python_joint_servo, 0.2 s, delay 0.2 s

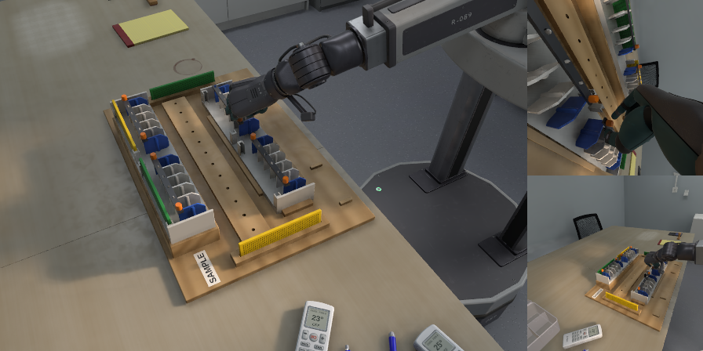R joints 6 77 26 -43 -43 10, 640 -173 91, -6 -59 -80, 100 -9 0, 7, tips 15 29 122, 15 66 123, 7 37 87, -9 31 78, -18 32 70. Torso joints 621. Base. Camera 969 598 774, -31 -62 -73, -89 46 -1
arm.servo_j([0.113, 1.352, 0.026, -0.753, -0.748, 0.166])
arm.gripper.move(0.007)
arm.move_thumb(0.015, 0.029, 0.122)
arm.move_index(0.015, 0.066, 0.123)
arm.move_middle(0.007, 0.037, 0.087)
arm.move_ring(-0.009, 0.031, 0.078)
arm.move_little(-0.018, 0.032, 0.070)
torso.move(0.621)
base.move(0.000, 0.000, 0.000)

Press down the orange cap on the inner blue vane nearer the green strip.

arm.servo_j([0.237, 1.414, 0.017, -0.252, -0.722, -0.118])
arm.move_middle(0.007, 0.036, 0.087)
